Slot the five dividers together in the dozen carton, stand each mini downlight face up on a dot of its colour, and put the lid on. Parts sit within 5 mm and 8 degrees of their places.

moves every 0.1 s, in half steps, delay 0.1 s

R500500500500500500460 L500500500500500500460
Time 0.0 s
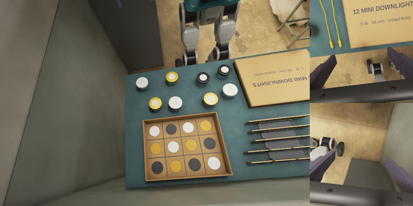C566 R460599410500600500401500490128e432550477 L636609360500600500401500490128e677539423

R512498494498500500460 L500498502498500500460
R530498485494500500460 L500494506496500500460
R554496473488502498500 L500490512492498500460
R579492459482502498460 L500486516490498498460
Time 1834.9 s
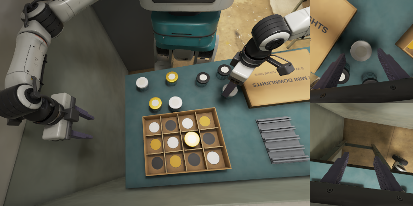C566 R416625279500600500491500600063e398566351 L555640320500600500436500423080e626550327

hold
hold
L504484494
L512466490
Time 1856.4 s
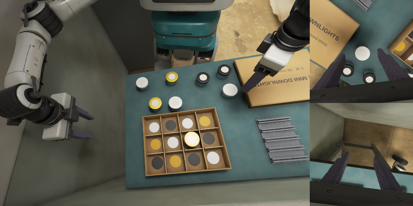C566 R416625279500600500491500600063e398566351 L563615313499600500436500423080e634547339

L514464490
L506482496
L502494498
hold
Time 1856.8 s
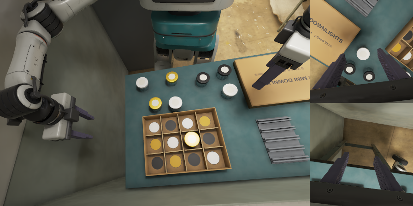C566 R416625279500600500491500600063e398566352 L566606310500600500436500423080e635546341

hold
L494516504
L486534510
L478554518
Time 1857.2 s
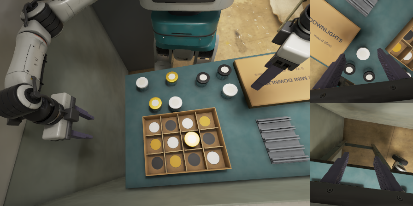C566 R416625279500600500491500600063e398566352 L566608311500600500436500423080e635546340

L470570525
L464584529e482502472
L464590529e473502464
L472586524e475510464
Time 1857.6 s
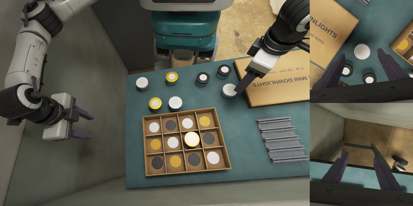C566 R416625279500600500491500600063e398566352 L559624316501600500436500423080e632547335

L480574518
L488556510
L494538504
L498520502
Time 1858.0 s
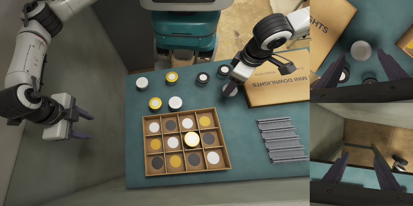C566 R416625279500600500491500600063e398566351 L555639320500600500436500423080e627550328

hold
hold
hold
L504484496
L510468490
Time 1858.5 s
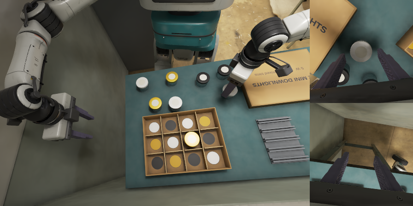C566 R416625279500600500491500600063e398566352 L555641320500600500436500423080e626551327

L518448484
L524430480
L530414475e525484540
L532406473e523482538
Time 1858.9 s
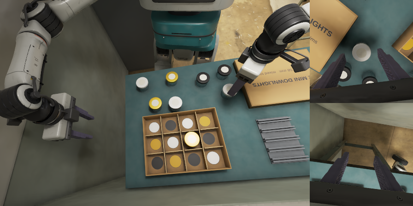C566 R416625279500600500491500600063e398566352 L558630317500600500436500423080e631549333

L530412477e514486528
L526424480
L518444484
L512464490
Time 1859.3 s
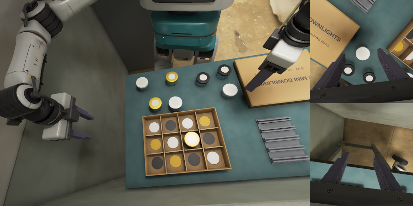C566 R416625279500600500491500600063e398566352 L565611312499600500436500423080e635546340

L506482496
hold
hold
hold
